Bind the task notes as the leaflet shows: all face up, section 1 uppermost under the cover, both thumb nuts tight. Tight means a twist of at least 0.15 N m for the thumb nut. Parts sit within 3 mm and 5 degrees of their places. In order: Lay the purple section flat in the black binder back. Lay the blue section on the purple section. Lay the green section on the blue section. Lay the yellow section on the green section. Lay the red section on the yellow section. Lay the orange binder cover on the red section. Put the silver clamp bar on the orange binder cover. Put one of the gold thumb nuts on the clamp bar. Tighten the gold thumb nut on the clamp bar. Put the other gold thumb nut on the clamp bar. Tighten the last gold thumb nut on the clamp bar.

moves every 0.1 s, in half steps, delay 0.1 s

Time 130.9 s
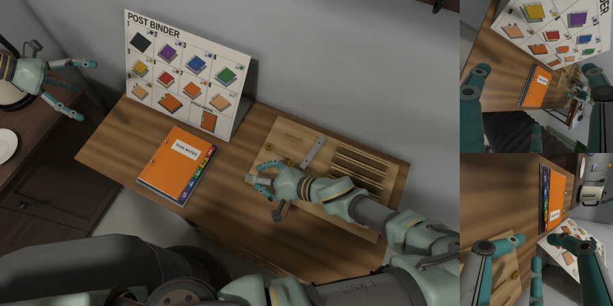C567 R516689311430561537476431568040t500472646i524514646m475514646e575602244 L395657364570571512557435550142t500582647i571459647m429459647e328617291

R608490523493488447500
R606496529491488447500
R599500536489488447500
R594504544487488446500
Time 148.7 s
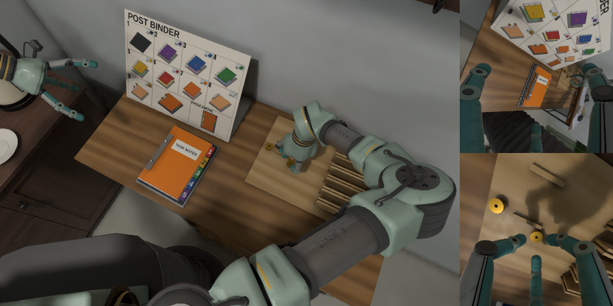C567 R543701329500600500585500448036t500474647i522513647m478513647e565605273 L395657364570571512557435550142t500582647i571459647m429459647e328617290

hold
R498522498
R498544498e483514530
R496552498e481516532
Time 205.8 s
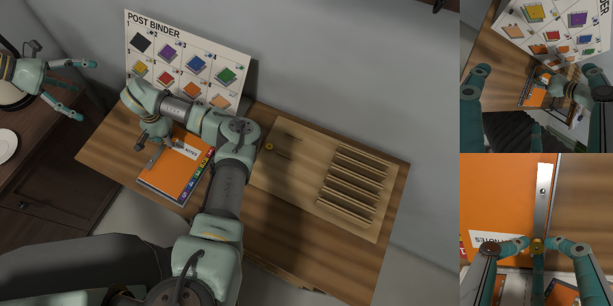C567 R443704348502600499441503581025t500480646i517513646m484513645e501637312 L394657364570571512557435550142t500582647i571459647m429459647e328617290

Rt500496500i505500500m495500501
Rm497500501
Rt500499501
Rt500499501m499500501
hold
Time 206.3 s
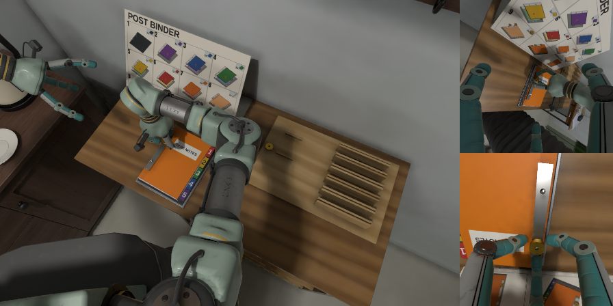C567 R443704348502600499441503581036t500474647i522513646m478513647e501637312 L394657364570571512557435550142t500582647i571459647m429459647e328617290

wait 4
R500492498
R500484498
R502466498
R504440496500498500500
R518432498500480500500
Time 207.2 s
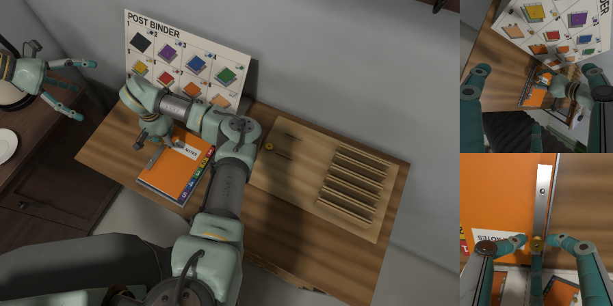C567 R443702349502600499441502581036t500474647i522513646m478513647e502636312 L394657364570571512557435550142t500582647i571459647m429459647e328617290

R542442500498450500500
R566464501498420500500
R582482502498404502500
R591494499498396502500
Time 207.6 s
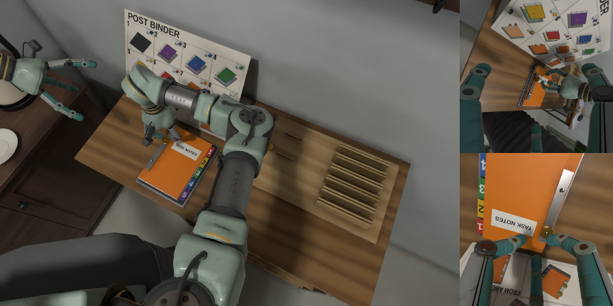C567 R449693349503600499422503562036t500474647i522513646m478513647e507629314 L394657364570571512557435550142t500582647i571459647m429459647e328617290

R595498498498394502500
R597500496498394500500
R599498494500394500500
R602500490500394500500
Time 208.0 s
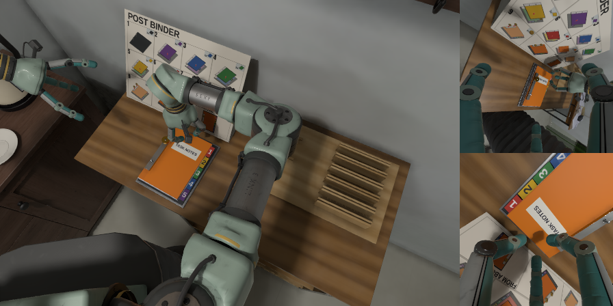C567 R464693349502600500401503510036t500474647i522513646m478513647e520624311 L394657364570571512557435550142t500582647i571459647m429459647e328617290

R606500489500392500500
R608502485498392500500
R612504481498392500500
R615506480498394500500
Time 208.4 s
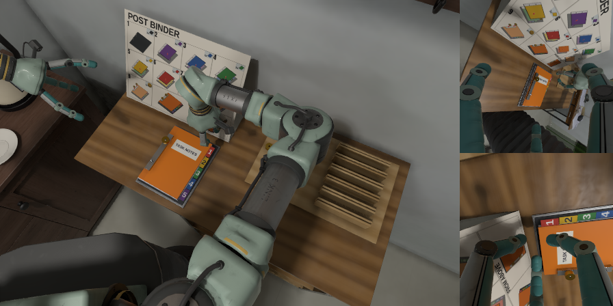C567 R481693348502600501411502454036t500474647i522513646m478513647e532619306 L394657364570571512557435550142t500582647i571459647m429459647e328617290

R617508478498394500500
R615510478498394500500
R613512477498392502500
R607514481498392502500
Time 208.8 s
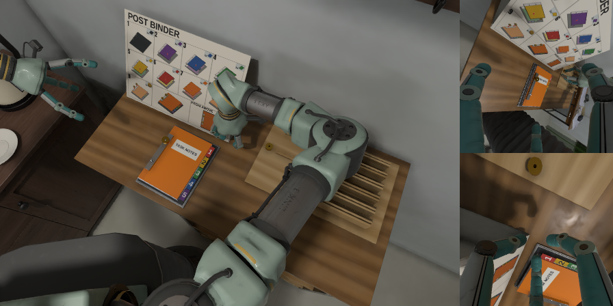C567 R499695346502600501451501413036t500474647i522513646m478513647e544614298 L394657364570571512557435550142t500582647i571459647m429459647e328617290

R600516484498392500500
R592516489500394500500
R585516493500394500500
R579516498500392500500
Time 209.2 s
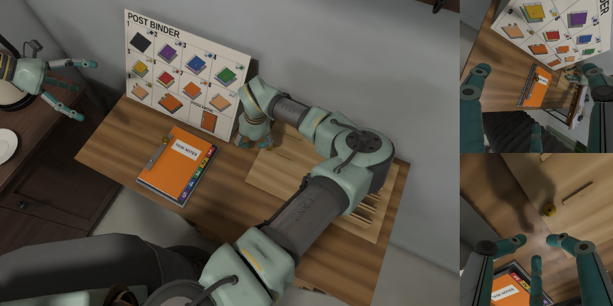C567 R513698344501600500499500400036t500474647i522513646m478513647e552612291 L395657364570571512557435550142t500582647i571459647m429459647e328617290

R572514501500392500500
R558512502498410500500
R536506502500440500500
hold
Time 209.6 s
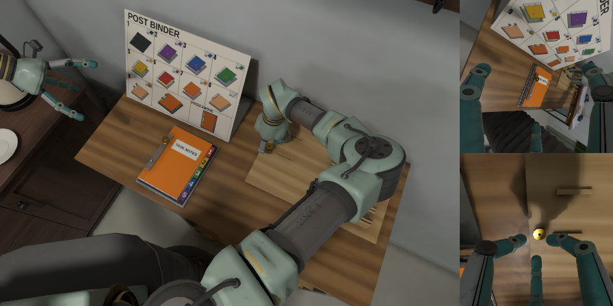C567 R526701344500600500557500418036t500474647i522513646m478513647e555611287 L395657364570571512557435550142t500582647i571459647m429459647e328617290

hold
R500496498
hold
hold
hold
